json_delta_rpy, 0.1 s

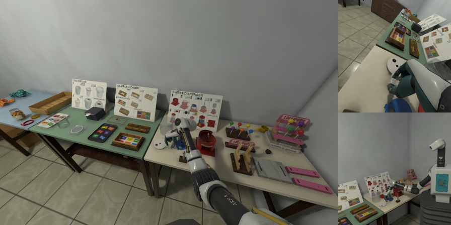R 572 -174 32, -11 9 -99, 62 79 0, 10, tips 15 29 125, 15 64 126, 6 44 74, -10 40 66, -22 39 59. Base. Camera 91 -27 681, 78 -22 -59, -27 -96 1

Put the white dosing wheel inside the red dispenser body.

{"arm": {"grip": 0.00, "thumb": {"thumb_x": 0.4, "thumb_y": 1.5, "thumb_z": 0.1}, "index": {"index_x": 0.6, "index_y": -2.5, "index_z": 0.1}}}
